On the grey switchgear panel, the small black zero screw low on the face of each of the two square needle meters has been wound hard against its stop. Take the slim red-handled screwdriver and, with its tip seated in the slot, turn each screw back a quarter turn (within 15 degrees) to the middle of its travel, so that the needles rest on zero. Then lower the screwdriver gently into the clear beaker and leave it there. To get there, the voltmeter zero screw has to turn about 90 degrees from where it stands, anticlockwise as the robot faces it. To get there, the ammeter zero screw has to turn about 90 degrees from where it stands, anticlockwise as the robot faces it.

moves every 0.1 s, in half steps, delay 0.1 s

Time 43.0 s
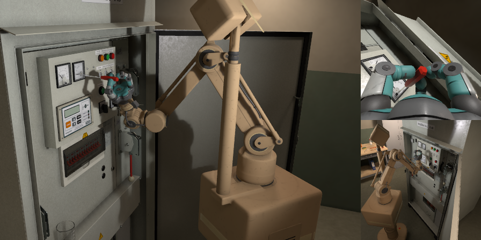C518 R438557563471413459533451581021t500478608i518510608m484510608e529538570

R500500500t501512491i493490492m501491495
R504500500t501512491i493490492m501491495
R506498499t501512491i493490492m501491495
R506500499t501512490i493490491m501491495
R502502500502500500500t501512490i493490491m501491495
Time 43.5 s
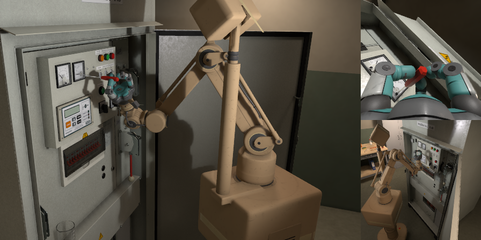C518 R439557563471413459532451581021t500478608i518510608m483510608e529537570

R496500500t501512490i493490491m501491495
R494498503t501512491i493490492m501491495
Rt501512491i493490492m501491495
R498500500t501512491i493490492m501491495
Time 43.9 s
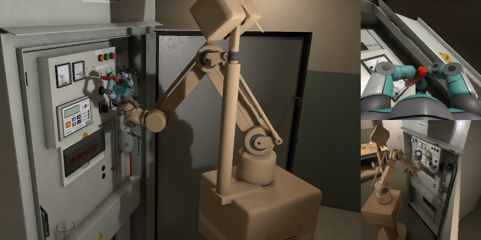C518 R438557564471414458532450581021t500478607i518510608m483510608e529538570

R498500500t501512491i493490492m501491495
Rt501512490i493490491m501491495
R500500500t501512490i493490491m501491495
R504500500t501512490i493490491m501491495
R506500497t501512491i493490492m501491495
R506498497t501512491i493490492m501491495
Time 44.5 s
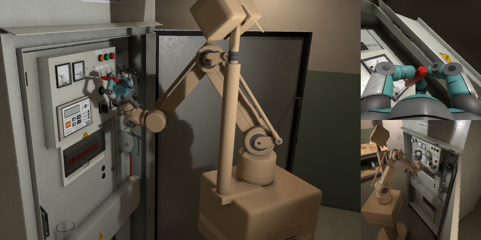C518 R439558563471414459532450580021t500478607i518510608m483510608e529538570

R502498500t501512491i493490492m501491495
R496500502t501512491i493490492m501491495
R494500503t501512490i493490491m501491495
R496500500t501512490i493490491m501491495
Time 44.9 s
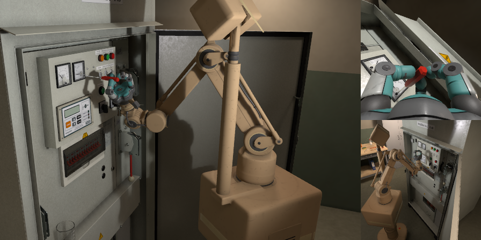C518 R439558564471414459532450581021t500478608i518510608m483510608e529538570

Rt501512490i493490491m501491495
Rt501512491i493490492m501491495
Rt501512491i493490492m501491495
Rt501512491i493490492m501491495
R504498500t501512490i493490491m501491495
R506498497t501512490i493490491m501491495
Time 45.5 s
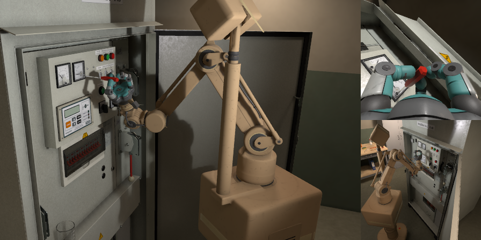C518 R438558563471414458532450580021t500478607i518510608m483510608e528538570

Rt501512490i493490491m501491495
Rt501512491i493490492m501491495
R496498502t501512491i493490492m501491495
R494498503t501512491i493490492m501491495
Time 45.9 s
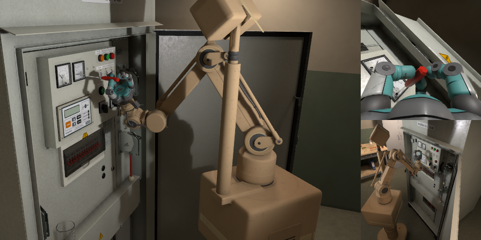C518 R439557563471414459532450581021t500478607i518510608m483510608e529537570

Rt501512490i493490491m501491495
R498500500t501512490i493490491m500491495
Rt501512490i493490491m501491495
Rt501512490i493490491m500491495
R500500500t501512491i493490492m501491495
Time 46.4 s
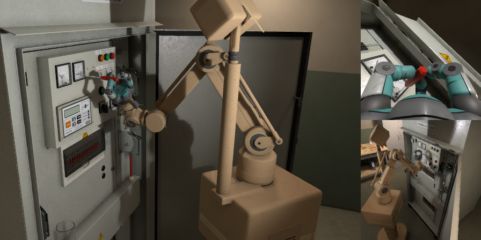C518 R438557563471414458532450581021t500478607i518510607m483510608e529538570

R504500500t501512491i493490492m501491495
R506498497t501512491i493490492m501491495
R506498497502500498500t501512490i493490491m501491495
R502498500504500498500t501512490i493490491m501491495
R496498502t501512490i493490491m501491495
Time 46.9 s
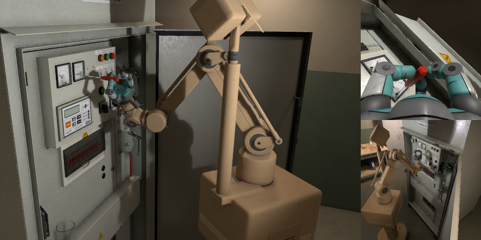C518 R439557563470414458532449580021t500478607i518510608m483510608e530537570

R494498503502500500500t501512491i493490492m501491496
Rt501512491i493490492m501491495
Rt501512491i493490492m500491496
R498500500t501512491i493490491m501491495
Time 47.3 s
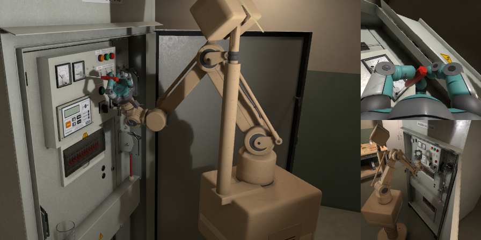C518 R438557563470415457532448579021t500478607i518510608m483510608e530537570

Rt501512491i493490491m501491495
R500500500t501512491i493490491m501491495
R504500500t501512490i493490491m501491495
R506498497t501512491i493490492m501491495
R506498497t501512491i493490492m501491495
Rt501512491i493490492m501491495
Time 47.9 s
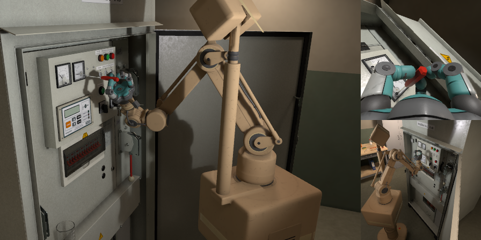C518 R439557563470415457532448579021t500478607i518510608m483510608e530537570

R496500500t501512491i493490491m501491495
R492500503t501512491i493490491m501491495
Rt501512491i493490491m501491495
Rt501512491i493490491m501491495
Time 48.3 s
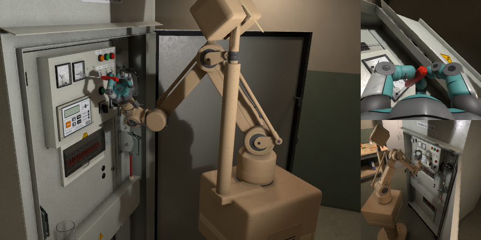C518 R438557563470415457532448579021t500478607i518510608m483510608e529537570

Rt501512491i493490491m501491495
Rt501512491i493490492m501491495
R500498500502500500500t501512491i493490492m501491495
R498498500508500497500t501512491i493490492m501491495
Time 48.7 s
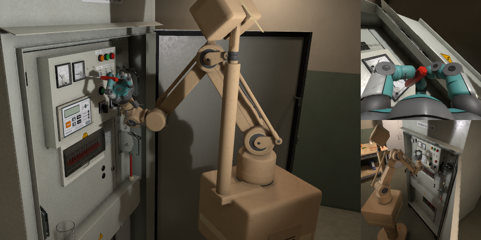C518 R438557563470415456532448579021t500478607i518510608m483510608e529537570

R496498500516500494500t501512491i493490491m501491495
R498496500525500492500t501512491i493490491m501491495
R498498500531500491500t501512491i493490491m501491495
R498498500535500489500t501512491i493490491m501491495
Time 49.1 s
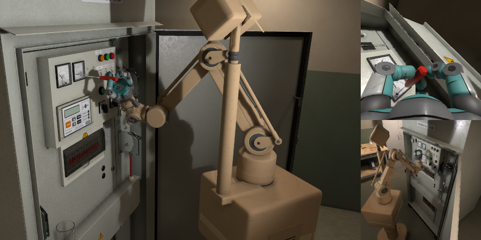C518 R438557563467422447530438573021t500478607i518510608m483510608e532535572

R498498500535500489500t501512491i493490491m501491495
R498498500535500489500t501512491i493490491m500491495
R498498498535500489500t501512491i493490491m501491495
R498500498535500491500t501512491i493490491m500491495
